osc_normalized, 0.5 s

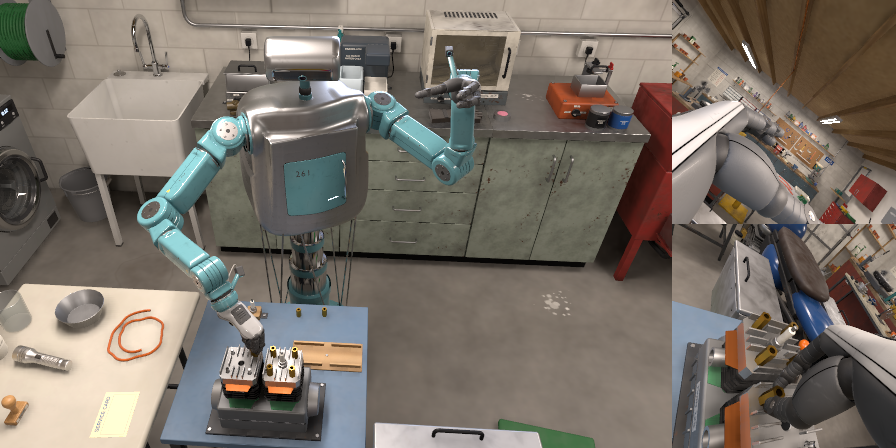R 557 -321 984, 0 0 -100, 89 46 0, 2, tips 15 35 124, 17 59 125, 7 44 65. L 512 151 1552, 27 -96 5, -92 -28 -27, 96, tips 15 12 123, 21 -106 124, 4 -106 125. Base. Camera 1383 -418 2015, -73 28 -62, 36 93 0

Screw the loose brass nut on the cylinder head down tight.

[0.000, 0.000, 0.000, 0.000, 0.000, 0.000, 0.81, -0.027, -0.125, 0.034, 0.005, 0.114, 0.034, 0.000, 0.006, 0.013, 0.000, 0.000, 0.000, 0.000, 0.000, 0.000, -1.00, 0.000, 0.000, 0.000, 0.000, 0.000, 0.000, 0.000, 0.000, 0.000, 0.000, 0.000, 0.000]
